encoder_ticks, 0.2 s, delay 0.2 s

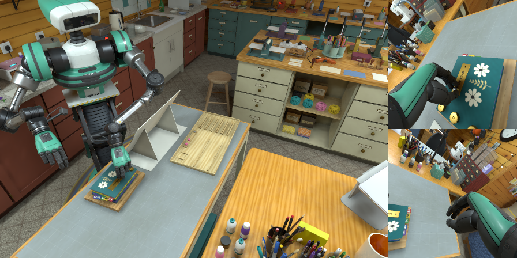R joints 28 41 -16 114 34 -72 19, 552 -234 278, 25 3 -97, 95 17 25, 4, tips 15 37 124, 23 56 126, 6 56 126, -10 40 66, -21 39 60. L joints 69 17 -95 83 33 -63 78, 525 -34 83, -1 -2 -100, -100 7 1, 7, tips 15 -36 124, 24 -57 126, 7 -58 126, -10 -41 63, -22 -39 58. Torso joints 351. Base. Camera 1383 -160 977, -67 41 -61, 52 86 1
2370,2514,1861,3340,2439,1227,2268,4,15,37,124,23,56,126,6,56,126,-10,40,66,-21,39,60,2837,2243,968,2990,2424,1330,2940,7,15,-36,124,24,-57,126,7,-58,126,-10,-41,63,-22,-39,58,351,0,0,2048

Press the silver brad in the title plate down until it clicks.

2369,2514,1862,3340,2439,1227,2268,4,15,37,125,23,55,125,6,55,126,-10,41,66,-21,39,60,2838,2242,968,2990,2424,1329,2940,16,15,-30,124,24,-63,125,7,-64,126,-10,-40,64,-21,-39,58,351,0,0,2048
